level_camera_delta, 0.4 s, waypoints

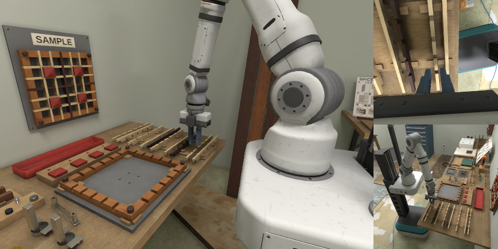R 34 302 703, 0 100 0, 89 0 -47, 18. Base. Camera 361, 0 31 95, 100 -1 0

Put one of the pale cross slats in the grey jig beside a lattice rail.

R526528550500500500500 B500500500
